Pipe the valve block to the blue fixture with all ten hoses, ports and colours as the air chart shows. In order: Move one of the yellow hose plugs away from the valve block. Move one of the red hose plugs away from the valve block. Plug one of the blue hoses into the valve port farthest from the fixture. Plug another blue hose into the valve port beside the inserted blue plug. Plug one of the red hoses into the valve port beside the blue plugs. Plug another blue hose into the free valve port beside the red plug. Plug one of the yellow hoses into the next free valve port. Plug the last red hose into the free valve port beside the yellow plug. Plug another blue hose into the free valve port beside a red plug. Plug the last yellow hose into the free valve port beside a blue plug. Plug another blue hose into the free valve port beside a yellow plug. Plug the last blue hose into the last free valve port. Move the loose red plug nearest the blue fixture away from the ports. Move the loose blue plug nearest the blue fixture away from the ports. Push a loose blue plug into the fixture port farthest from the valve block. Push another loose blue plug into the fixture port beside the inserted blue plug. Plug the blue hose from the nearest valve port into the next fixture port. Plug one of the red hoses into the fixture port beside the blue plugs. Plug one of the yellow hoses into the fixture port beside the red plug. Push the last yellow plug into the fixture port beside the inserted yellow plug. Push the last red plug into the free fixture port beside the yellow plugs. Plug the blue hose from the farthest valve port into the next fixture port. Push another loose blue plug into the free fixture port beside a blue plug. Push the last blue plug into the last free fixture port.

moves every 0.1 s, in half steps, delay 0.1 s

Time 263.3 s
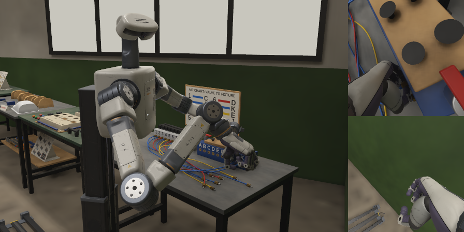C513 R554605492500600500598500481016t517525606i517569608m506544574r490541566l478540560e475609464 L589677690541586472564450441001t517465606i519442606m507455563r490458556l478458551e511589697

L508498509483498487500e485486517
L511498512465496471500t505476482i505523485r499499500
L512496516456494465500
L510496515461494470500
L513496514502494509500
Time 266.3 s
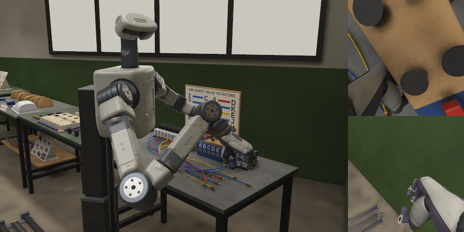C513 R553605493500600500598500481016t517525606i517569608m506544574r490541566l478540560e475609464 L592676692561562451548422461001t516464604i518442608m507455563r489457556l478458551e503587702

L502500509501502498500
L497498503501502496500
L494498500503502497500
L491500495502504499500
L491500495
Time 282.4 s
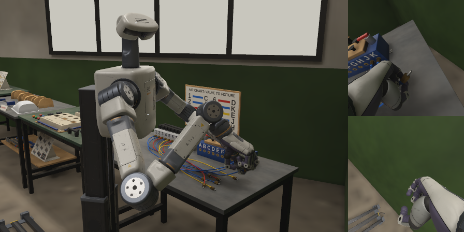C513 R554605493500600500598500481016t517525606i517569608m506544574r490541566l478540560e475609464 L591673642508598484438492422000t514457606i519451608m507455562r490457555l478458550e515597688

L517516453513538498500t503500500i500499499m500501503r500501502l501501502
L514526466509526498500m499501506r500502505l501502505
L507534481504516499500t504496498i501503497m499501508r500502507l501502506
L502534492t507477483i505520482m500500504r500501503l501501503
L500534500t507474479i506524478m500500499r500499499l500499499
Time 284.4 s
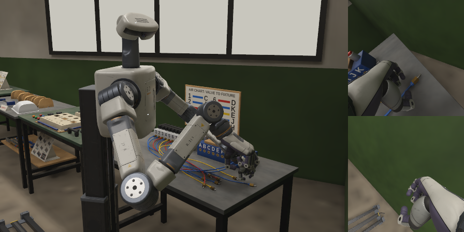C513 R554605493500600500598500481016t517525606i517569608m506544574r490541566l478540560e475609464 L593675636506599491420500440017t517475606i517430607m506457575r490460566l479461559e519599684

L485476517t500501500i500501500m500500499r499500500l500501500
L494490507t500494499i501508498m500500498r500500498l500500499
Lt500503502i499497502m500500502r500500501l501500501
hold
L502502501t500503501
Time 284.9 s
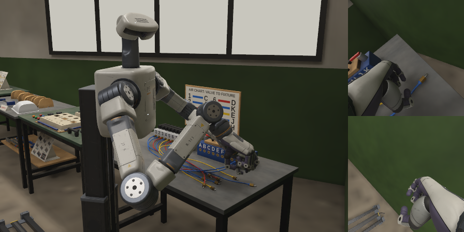C513 R554605493500600500598500481016t517525606i517569608m506544574r490541566l478540560e475609464 L591670639506599491420500440012t517472606i518434607m506457573r490460565l479461559e516595689

L510512494500490500500
L520526487500476500500
L529534479500466500500
L534538476502462501500
L529540479502468501500
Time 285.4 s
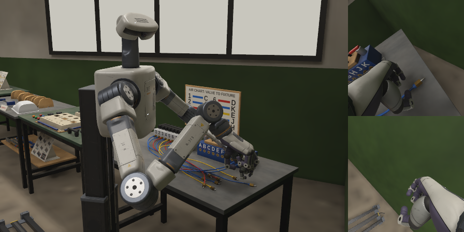C513 R554605493500600500598500481016t517525606i517569608m506544574r490541566l478540560e475609464 L595676636507599492432499426016t517475606i517431608m506457575r490460566l479461560e520600681

L518540487501478498500e521522450
L507538496501486498500
L502532501t500496500i500504500
L500522500t501495500i501505500
Li501505500
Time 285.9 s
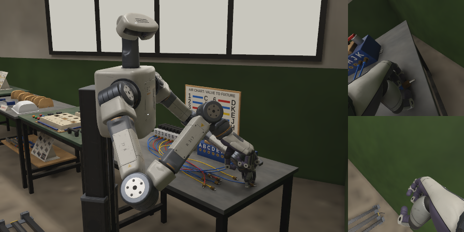C513 R554605493500600500598500481016t517525606i517569608m506544574r490541566l478540560e475609464 L599685634509599494444500417013t517473606i517433608m506457575r490460566l479461560e524607669

Li501505500
Lt500498500i500505500
Li500505500
Lt500498500i500505500
Li500502500
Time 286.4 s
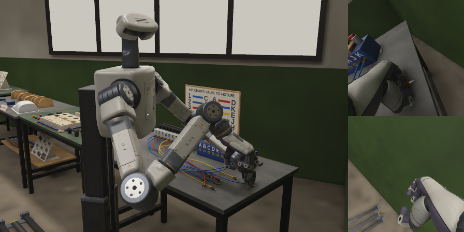C513 R554605493500600500598500481016t517525606i517569608m506544574r490541566l478540560e475609464 L599685634509599494444500417007t517470606i518440607m506457575r490460566l479461560e524607668

Lt501488495i502511494m500500498r500500498l500500498
Lt503479488i505519487m500500497r500500497
Lt504474484i506523483m500500497l500500497
Lt504476486i505520486m500500497r500500497
Lt504475485i505522485m500500497r500500497l501499498
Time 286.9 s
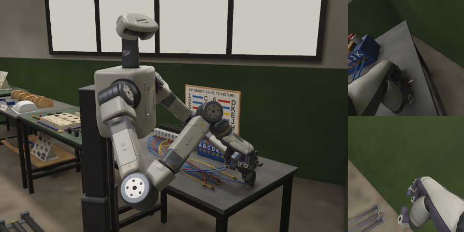C513 R554605493500600500598500481016t517525606i517569608m506544574r490541566l478540560e475609464 L599686633509599494444500417001t518466604i519443605m506457572r490460563l479461557e524607668

Lm500500497l501499498
Lm500500497r500500497l501499498
Lm500500497l500500498
L499492502
L499478502i505523484m500500497r500499497l500500498
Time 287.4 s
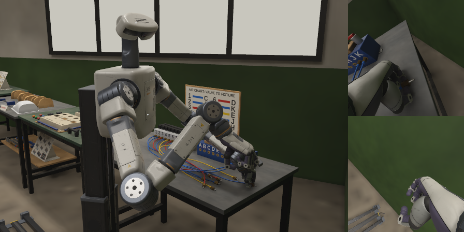C513 R554605493500600500598500481016t517525606i517569608m506544574r490541566l478540560e475609464 L599686633509599494444500417001t518465605i519443606m507457567r490460560l479460554e524607668

L502460501496492501500
L500446500492482500500t503475482m500499497l500499498
L495440509488470499500
L488446520484462499500r499499499l500499499
L477464543481456501500e484488535
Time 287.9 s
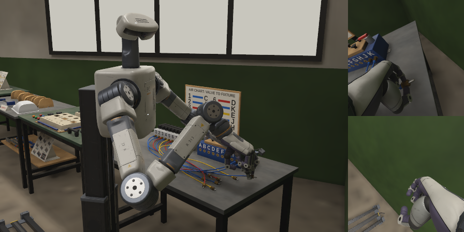C513 R554605493500600500598500481016t517525606i517569608m506544574r490541566l478540560e475609464 L598673635511599489458494409001t517465606i519443606m507456563r490459557l478459552e524605672

L468484568479450500500e472488548
L461498580480450498500m500499500r500498499e460488553
L458504584480450498500e454488553
L458504584479450500500e454484553
L458504582479450500500
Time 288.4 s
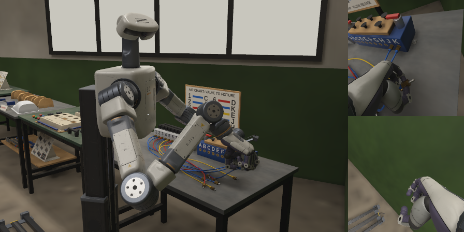C513 R554605493500600500598500481016t517525606i517569608m506544574r490541566l478540560e475609464 L589670653520595477502476403001t517465606i519442606m507455563r490457556l478458551e515601684

L458502582479450500500
L458504582479450500500
L458504584480450498500
L456504583480450498500
L459502580480454498500
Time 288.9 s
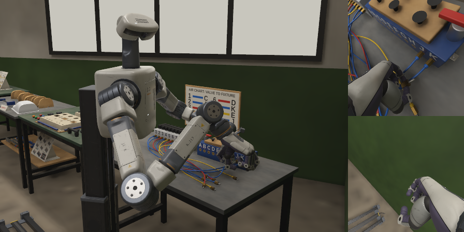C513 R554605493500600500598500481016t517525606i517569608m506544574r490541566l478540560e475609464 L578671674533590471544459420001t517465606i519442606m507455563r490457556l478458551e502596697

L467506574482458499500
L490516564487470501500e488482513
L514528552494486500500
L530528540498496501500
L531520530499502502500
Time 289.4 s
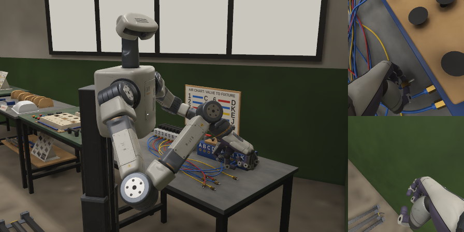C513 R554605493500600500598500481016t517525606i517569608m506544574r490541566l478540560e475609464 L576675692542586471563450440001t517465606i519442606m507455563r490457556l478458551e496590703

L522508519499504502500
hold
hold
hold
L500500500
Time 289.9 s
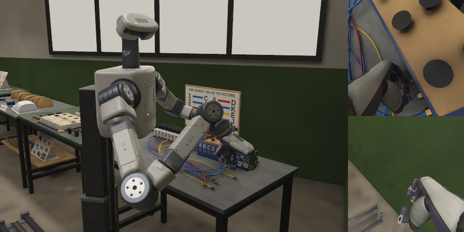C513 R554605493500600500598500481016t517525606i517569608m506544574r490541566l478540560e475609464 L579677695540586470562450440001t517465606i519442606m507455563r490457556l478458551e499593700

hold
hold
Lt505475481i505523485
hold
hold
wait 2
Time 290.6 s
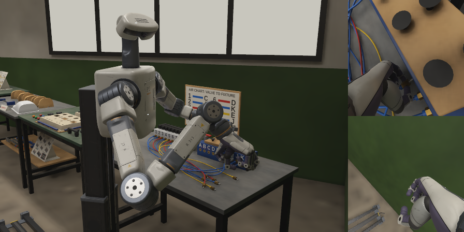C513 R554605493500600500598500481016t517525606i517569608m506544574r490541566l478540560e475609464 L580677695540587470562450440001t520465606i519442607m507455563r490457556l478458551e500593700

hold
hold
hold
hold
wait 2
L501500502503508497500
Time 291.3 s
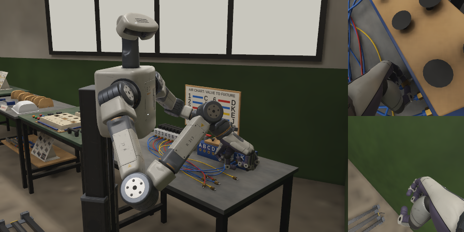C513 R554605493500600500598500481016t517525606i517569608m506544574r490541566l478540560e475609464 L580677695540587470562450440001t520465606i518442607m507455563r490457556l478458551e500593700

L503500503505516495500
L503500503505518495500
L506498502504518495500t501476481
L504500501503510497500
hold
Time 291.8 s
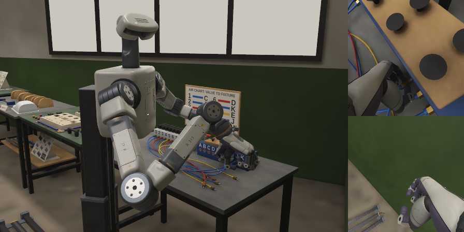C513 R554605493500600500598500481016t517525606i517569608m506544574r490541566l478540560e475609464 L580677695539586468553450431001t520465606i518442607m507455563r490457556l478458551e499592701

L500500500501500498500
hold
hold
hold
hold
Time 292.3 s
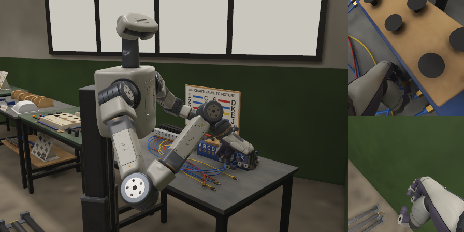C513 R554605493500600500598500481016t517525606i517569608m506544574r490541566l478540560e475609464 L581677695540586468551450430001t520464605i518442607m507455563r490457556l478458551e498592701

hold
hold
hold
Lt500476482i505524483
hold
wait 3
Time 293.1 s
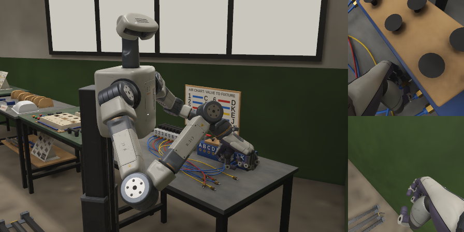C513 R554605493500600500598500481016t517525606i517569608m506544574r490541566l478540560e475609464 L581677695540586468551450430001t519464605i519442607m507455563r490457556l478458551e498592701

hold
L498500499500502500500
L500500500
L503498505
L507498506
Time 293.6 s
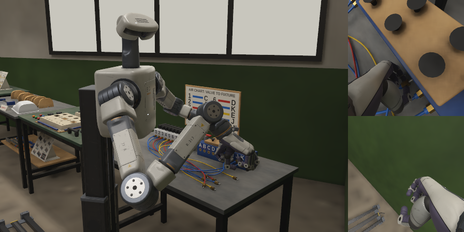C513 R554605493500600500598500481016t517525606i517569608m506544574r490541566l478540560e475609464 L581677695540586468551450430001t518464605i519442607m507455563r490457556l478458551e498592701

L510500509
L510500507499498502500
hold
hold
hold
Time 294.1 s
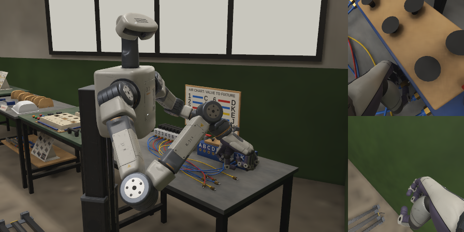C513 R554605493500600500598500481016t517525606i517569608m506544574r490541566l478540560e475609464 L582677696539586468552450431001t516464605i519441608m507455563r490457556l478458551e500593700

L502498501
L495498495501502498500t505478483i505525481
L491498489
L485500487
L490500493500502500500
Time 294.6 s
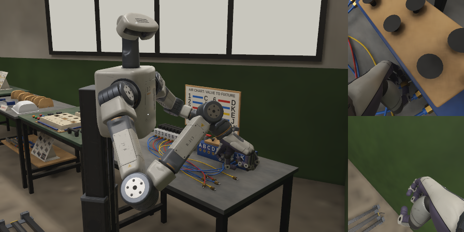C513 R554605493500600500598500481016t517525606i517569608m506544574r490541566l478540560e475609464 L581677695540586468551450430001t516464605i519442608m507455563r490457556l478458551e498592701

L495500496
hold
hold
hold
hold
